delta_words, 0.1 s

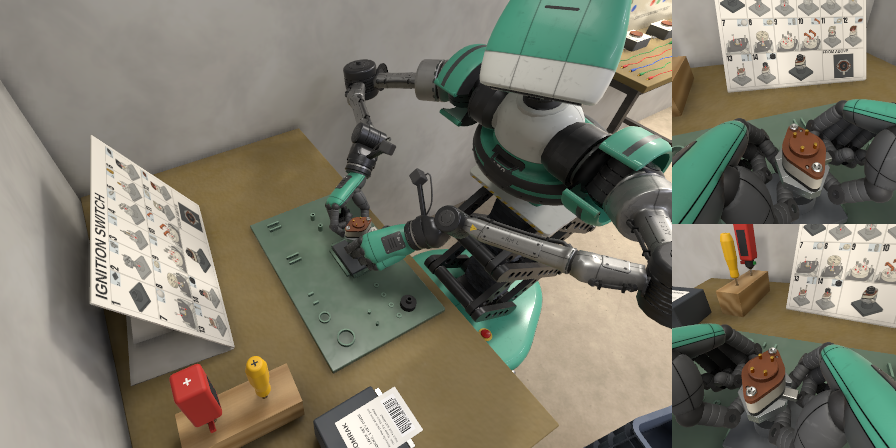R 43 676 578, 27 78 -56, -88 -4 -47, 0, tips 18 36 106, 18 59 108, 6 44 74, -10 40 66, -21 39 59. L 57 676 551, -31 80 52, 88 4 47, 1, tips 18 -36 105, 18 -59 108, 6 -44 74, -10 -40 66, -21 -39 59. Base. Camera 745, 0 74 67, 100 0 0

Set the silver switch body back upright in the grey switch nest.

R up 1 tipaway 0 close 1t500500499i500499499m500500500r500500500l501500500 L up 1 tipaway 1 tipright 1 close 1t501499500i500500500m500500500r500500499l500500500 B500500500
